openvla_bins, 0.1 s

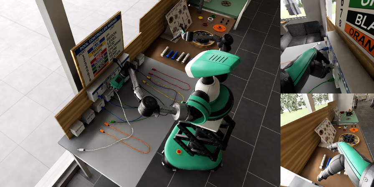R 293 -474 1737, -60 14 79, 52 -68 52, 96, tips 15 -12 123, 21 106 124, 4 106 125, -13 107 122, -28 104 102. L -217 -47 1475, -47 35 81, 44 -70 56, 0, tips 12 -36 123, 16 -58 125, 7 -45 63, -11 -43 56, -22 -42 51. Base. Camera 1353, 0 -61 -79

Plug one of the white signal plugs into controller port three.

128 128 128 128 128 128 255 128 128 128 128 128 128 128 128 128 128 128 128 128 128 128 128 128 128 128 128 128 0 128 128 128 128 128 128 128 128 128 128 128 128 128 128 128 128 128 128
